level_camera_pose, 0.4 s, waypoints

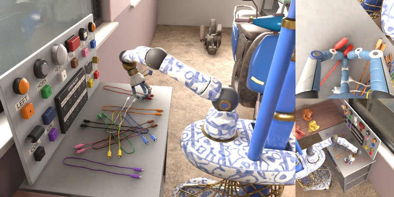R -6 736 1240, 43 85 -30, -17 -25 -95, 7, tips 0 -11 132, 14 7 130, -6 5 132. Base. Camera 742, 0 51 86, 100 -1 0
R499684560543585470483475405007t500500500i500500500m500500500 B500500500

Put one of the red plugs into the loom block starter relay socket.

R499678560544585469483474405000t500504498i495499499m505496496
